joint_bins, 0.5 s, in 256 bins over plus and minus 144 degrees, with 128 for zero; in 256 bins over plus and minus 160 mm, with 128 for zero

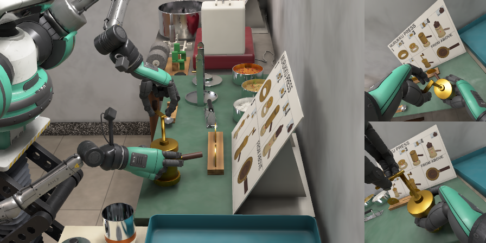R joints 6 30 -27 130 17 -44 81, 461 -13 66, 23 84 -49, 97 -26 1, 50, tips 20 14 124, 24 78 125, 8 81 124, -10 43 56, -22 41 51. L joints 135 18 -110 113 84 -85 113, 448 -2 193, -1 1 -100, -94 -35 0, 26, tips 13 -27 124, 24 -68 125, 7 -69 126, -10 -40 66, -22 -39 60. Torso joints 221. Camera 792 -1240 803, -20 87 -45, 98 20 -4

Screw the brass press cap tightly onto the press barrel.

128 128 128 128 128 128 128 95 128 128 128 128 128 128 128 128 128 128 128 128 128 128 128 125 141 128 133 123 147 93 74 128 128 128 128 128 128 128 128 128 128 128 128 128 128 128 128
